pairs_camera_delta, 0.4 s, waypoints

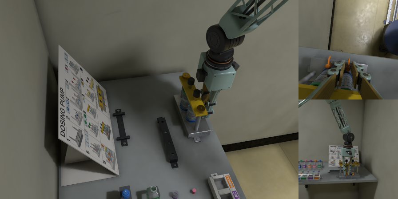R 216 40 1092, -4 68 73, 21 72 -66, 22. Base. Camera 885, 4 -68 -73

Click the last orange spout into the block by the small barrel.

rotation rx=+0.2 ry=+0.1 rz=+0.0 grip=-15 | base forward=+0 left=+0 turn_left=+0.0
